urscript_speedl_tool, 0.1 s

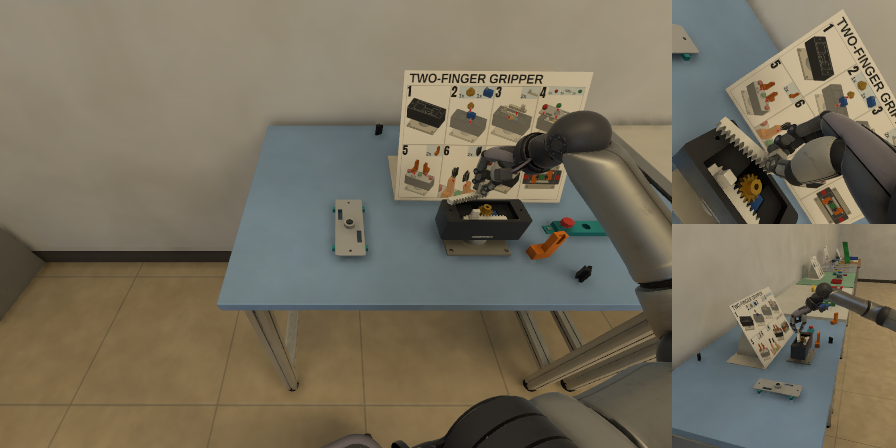R 295 398 448, 0 100 2, -18 -2 98, 3, tips 13 32 104, 21 47 106, 6 48 105, -9 36 48. Base. Head -20 49. Camera 538, 0 75 66, 100 0 0

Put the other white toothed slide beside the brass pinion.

speedl(in_tool([-0.119, 0.000, 0.009, 0.01, 0.00, 0.56]), a=5)
rq_move(255)
set_thumb([0.000, 0.000, 0.000])
set_index([0.000, 0.000, 0.000])
set_middle([0.000, 0.000, 0.000])
set_ring([0.000, 0.000, 0.000])
set_base([0.000, 0.000, 0.00])
set_head([0.00, 0.00])
